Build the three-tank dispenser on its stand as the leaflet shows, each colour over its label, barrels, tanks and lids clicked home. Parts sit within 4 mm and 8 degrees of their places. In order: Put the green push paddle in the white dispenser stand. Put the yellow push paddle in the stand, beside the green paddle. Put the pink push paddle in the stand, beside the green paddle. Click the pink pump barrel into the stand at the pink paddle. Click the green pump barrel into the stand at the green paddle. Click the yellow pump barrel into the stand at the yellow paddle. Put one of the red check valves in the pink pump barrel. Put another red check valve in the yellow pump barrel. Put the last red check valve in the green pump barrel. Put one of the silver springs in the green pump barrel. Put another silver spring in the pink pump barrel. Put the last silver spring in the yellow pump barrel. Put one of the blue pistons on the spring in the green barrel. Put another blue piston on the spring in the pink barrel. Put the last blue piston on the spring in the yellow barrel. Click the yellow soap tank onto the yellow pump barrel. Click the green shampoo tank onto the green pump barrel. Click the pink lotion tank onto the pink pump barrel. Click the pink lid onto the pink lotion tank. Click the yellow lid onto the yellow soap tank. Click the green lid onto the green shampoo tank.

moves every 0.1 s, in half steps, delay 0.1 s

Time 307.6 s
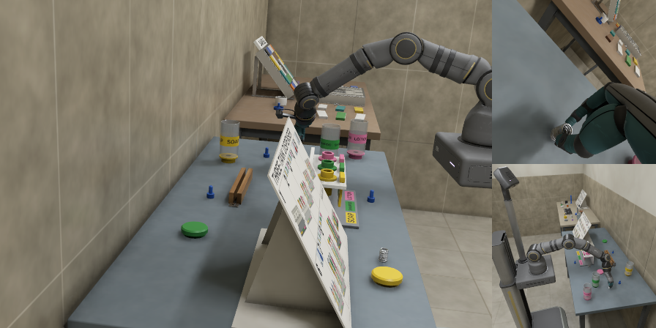C517 R549621724499600500513500599007t513525605i513551605m505536559e614535683

R509438417502472499500t500505499m500500498
R512446391502462499500
R515452382499458498500
R515458382499456498500
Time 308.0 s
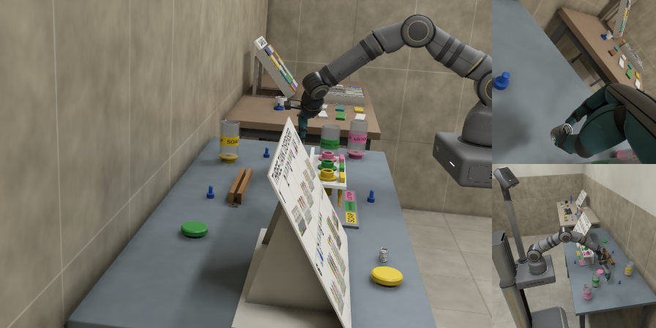C517 R551611710499600501496499600007t513524605i513551605m505537557e619523679

R514462384499454498500
R513464389500454500500
R514464390500454500500
R513464393499454498500
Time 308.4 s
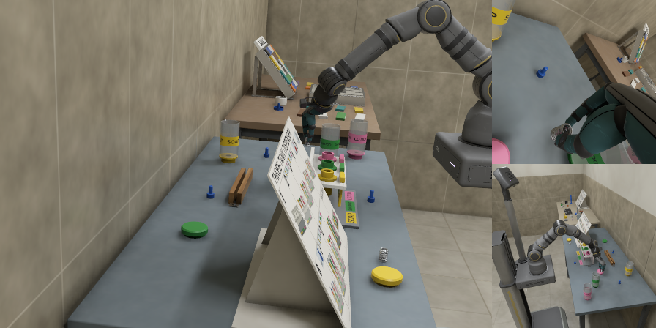C517 R553605691499600500470499595007t513524605i513551605m505537556e625512671

R512464396499452498500e537464481
R512466396499454498500e535468486
R512466396500454500500
R513464393500454500500
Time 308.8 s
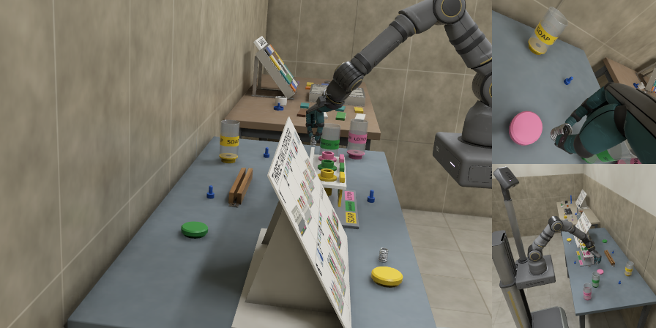C517 R555599673500600500446500584007t513524605i513550605m505537556e632506667

R512464391500454500500
R514462384497454499500
R512462381499454498500
R515466377499456498500
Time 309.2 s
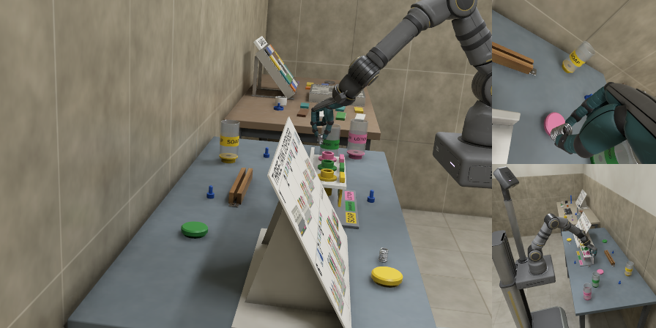C517 R557593655500600500426500567007t513524605i513550605m505537556e637501664

R514474380500460500500
R512494400498470501500
R508512431498480501500
R503518463
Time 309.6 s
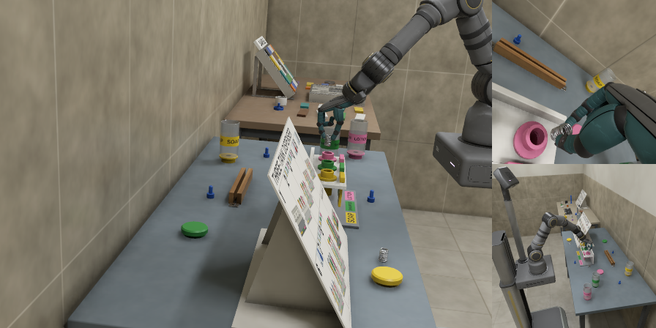C517 R559590636500600500413499549007t513524605i513550605m505537556e640500660

hold
hold
R500500500
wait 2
R499500503
